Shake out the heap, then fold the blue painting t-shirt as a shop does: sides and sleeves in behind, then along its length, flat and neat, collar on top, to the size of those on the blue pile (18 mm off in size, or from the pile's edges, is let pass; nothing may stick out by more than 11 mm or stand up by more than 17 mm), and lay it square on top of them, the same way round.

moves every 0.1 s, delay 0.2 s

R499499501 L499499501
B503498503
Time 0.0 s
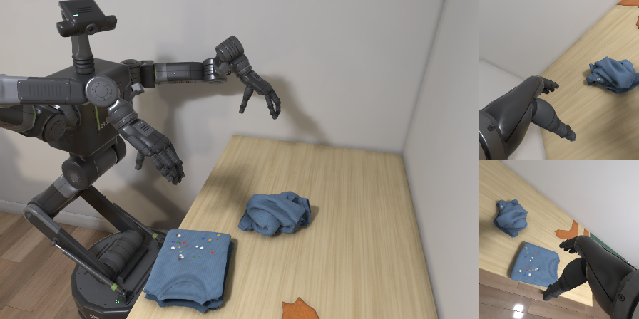C532 R452622436500600501594500466096t515488623i521606624m504606625r487607622l472604602e352567427 L517628529500600500406500534096t515512623i521394624m504394625r487393622l472396602e476617605

B512492510
B525483520
B537475529
B546469536
B551466540
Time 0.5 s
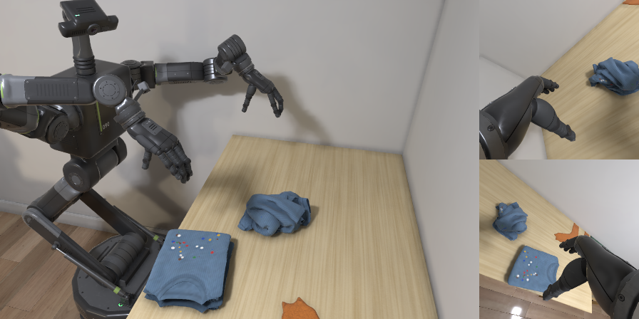C532 R459621434501600500595499469096t515488623i521606624m504606625r487607622l472604602e358568422 L521627530500600500405500531096t515512623i521394624m504394625r487393622l472396602e478617603

B553466542
B551468540
B546470537
R498497504 B537475530
B526482521
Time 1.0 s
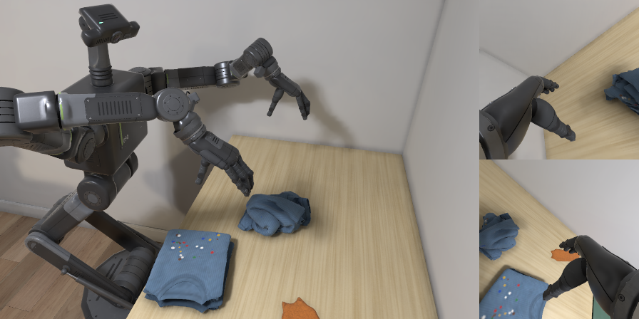C532 R495623422500600501599500483096t515488623i521606624m504606625r487607622l472604602e395568399 L543628526500600500401500517096t515512623i521394624m504394625r487393622l472396602e488617594

B514491511
hold
hold
hold
hold
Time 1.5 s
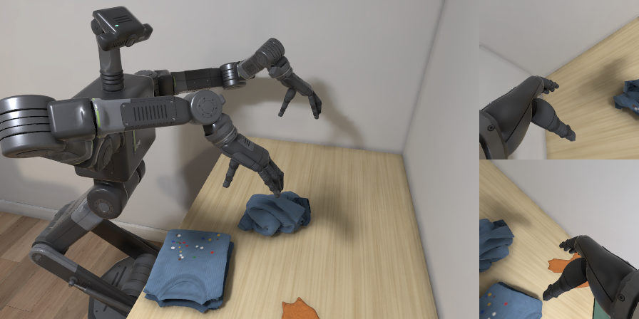C532 R508622421500600501599500488096t515488623i521606624m504606625r487607622l472604602e412567390 L550628527500600500401500512096t515512623i521394624m504394625r487393622l472396602e493617591

hold
hold
hold
hold
hold
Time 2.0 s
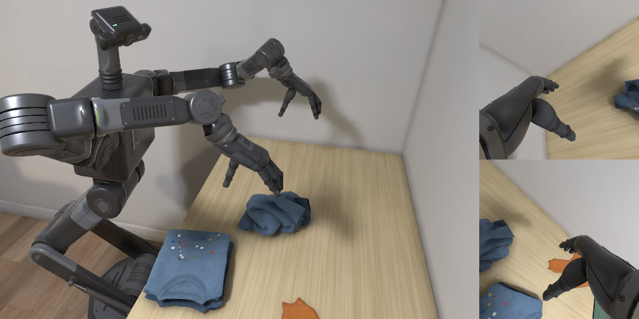C532 R508623421500600501599500488096t515488623i521606624m504606625r487607622l472604602e412568390 L550628526499600500401499512096t515512623i521394624m504394625r487393622l472396602e493617591

hold
hold
R499499501502501500500
R498498500505503499500
R498497500509506498500e493504496
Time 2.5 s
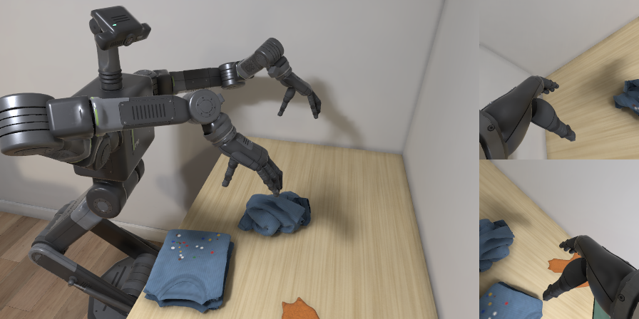C532 R508622421500600502599500488096t515488623i521606624m504606625r487607622l472604602e412568389 L550628526500600500401500512096t515512623i521394624m504394625r487393622l472396602e493617591

R497496499514509497500e489505495
R497495499519511496500e486508493
R497493498525514496500e483512490
R498492498530517495500e481516488
R499489498535519495500e480519487
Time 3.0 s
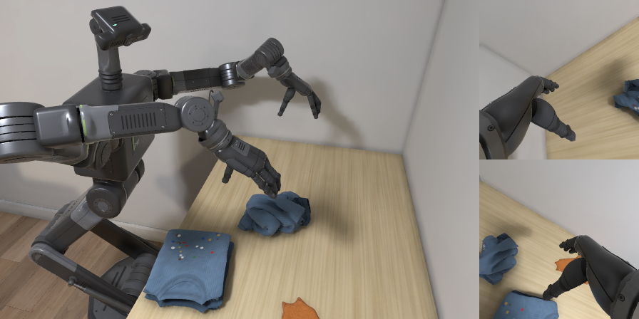C532 R507621421507595529596501472096t515488623i521606624m504606625r487607622l472604602e406571386 L550628526500600500401500512096t515512623i521394624m504394625r487393622l472396602e493617591

R501486498540520495500e479523487
R503482496546522495500e479528486
R504480493551523496500e480534485
R506478490555522497500e483538485
R508477487560522498500e487541486
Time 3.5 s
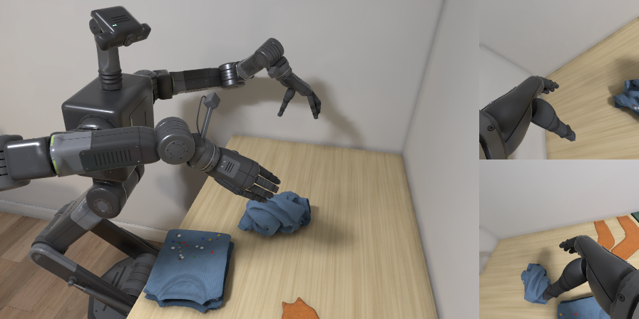C532 R509613421531559575583521448096t515488623i521606624m504606625r487607622l472604602e398581381 L550628526500600500401500512096t515512623i521394624m504394625r487393622l472396602e493617591

R510478483565521500500e492543488
R512482481569519502500e496547489
R516490479571516504500
R520497480573513506500
R524507484575510510500
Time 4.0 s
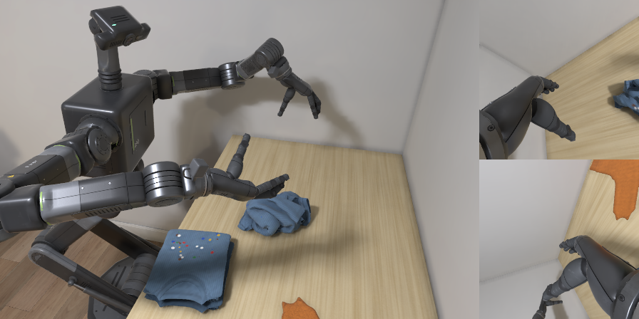C532 R517599411564459565565574483096t515488623i521606624m504606625r487607622l472604602e393607373 L550628526500600500401500512096t515512623i521394624m504394625r487393622l472396602e493617591

R528517493575506513500
R532527506575503516500
R535534521572501519500
R535541537568499522500e547528508
R532544551564497525500e551520512
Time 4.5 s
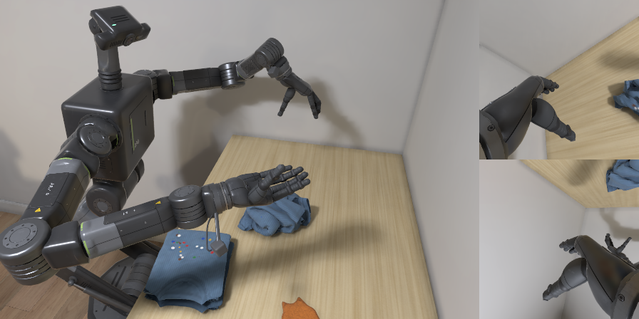C532 R531607405580441488551557564096t515488623i521606624m504606625r487607622l472604602e404624372 L550628526500600500401500512096t515512623i521394624m504394625r487393622l472396602e493617591

R529546561561498529500e555511515
R526545558557502532500e554503517
R524542547553508533500e553496520
R522537535549515533500e548492521
R518532526544520532500e545489523
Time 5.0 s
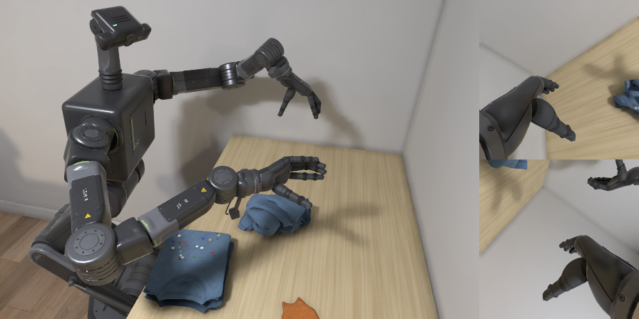C532 R548633430590519461542487590096t515488623i521606624m504606625r487607622l472604602e430634379 L550628526500600500401500512096t515512623i521394624m504394625r487393622l472396602e493617591

R513527523540523531500e540486523
R508522522535524529500e536484523
R503517523531525527500e534482524
R498512523526525524500e529483523
R495507522521525522500e526482523
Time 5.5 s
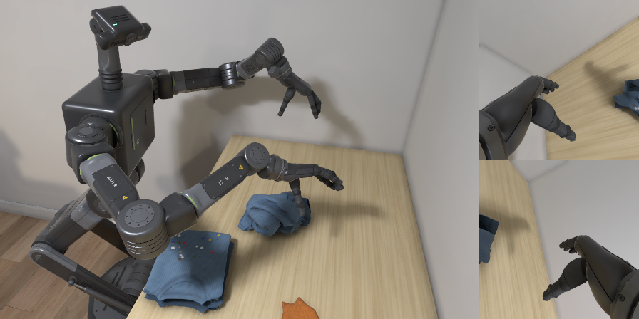C532 R554651443546584473583469547096t515488623i521606624m504606625r487607622l472604602e452628390 L550628526500600500401500512096t515512623i521394624m504394625r487393622l472396602e493617591

R492503521518524520500e523481523
R491500520514522518500e520483522
R491497518511520515500e517483520
R491497515508518513500e514485518
R491496512506516511500e512486516
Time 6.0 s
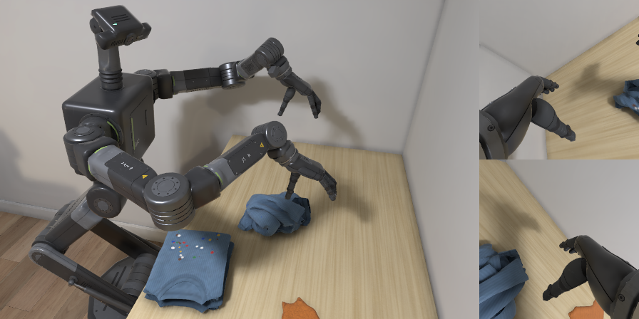C532 R548655456502600495600498497096t515488623i521606624m504606625r487607622l472604602e466617403 L550628527500600500401500512096t515512623i521394624m504394625r487393622l472396602e493617591

R492495510504513509500e509488513
R493496508503510507500e507491511
R495496506502507504500e505494508
R496497504501504502500
R498499501500502501500
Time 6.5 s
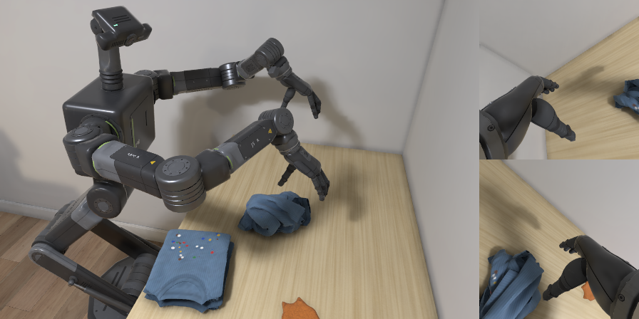C532 R545653461488599503596513476096t515488623i521606624m504606625r487607622l472604602e470611409 L550627527500600500401500512096t515512623i521394624m504394625r487393622l472396602e493617591

hold
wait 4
R498498500
hold
hold
hold
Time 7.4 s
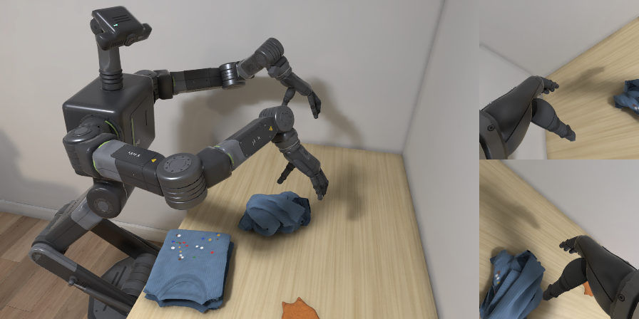C532 R544653461487599503596514474096t515488623i521606624m504606625r487607622l472604602e470611409 L550628527500600500401500512096t515512623i521394624m504394625r487393622l472396602e493617591

R499502500t500505501i500495501m500495500r500495500l500497502
R499507501t500510501i500490501m500489500r500489500l500492504
R499513501500501501500t500511501i500487501m500488500r500488500l500491504
R499517501t500506500i500495500m500490500r500495500l501492504
R499520502t500505500i500496500m500495500r500495500
R499522502501501500500t500506500m500499500
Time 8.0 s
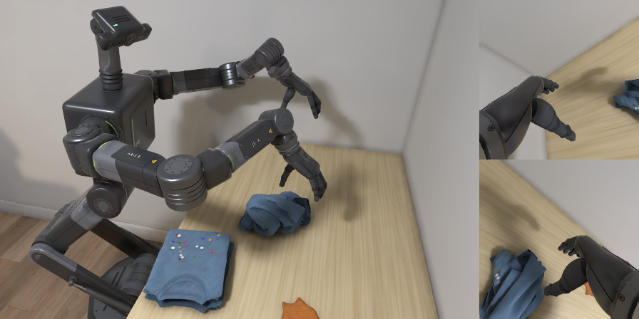C532 R544656461486599504595514474083t515497624i521595626m504596625r488596622l472597606e471613409 L550628527500600500401500512096t515512623i521394624m504394625r487393622l472396602e493617591

R499523502t500516501i500491501m500497500
R499523501500501501500t500503500i500499500m500499500
R499523502500501501500t500496500e502509504
R499523502500502501500e502508504
R499523502
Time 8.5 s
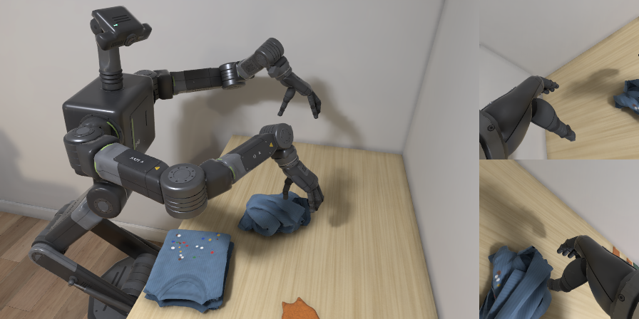C532 R544667462485599504595516472063t515510625i521587626m504590625r488592622l473593608e471619410 L550628527500600500401500512096t515512623i521394624m504394625r487393622l472396602e493617591

R499524502501501500500
R499521501501501500500
R499518501
R499514501500501501500
R499510501
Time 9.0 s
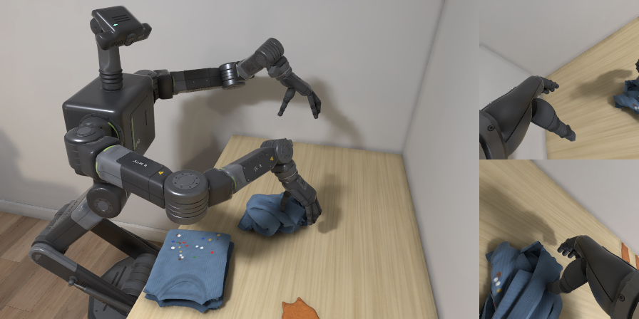C532 R544680463484599506594517470072t515503625i521591626m504590625r488592622l473593608e471625411 L550628527500600500401500512096t515512623i521394624m504394625r487393622l472396602e493617591

R499505501
hold
hold
hold
Rt500500499
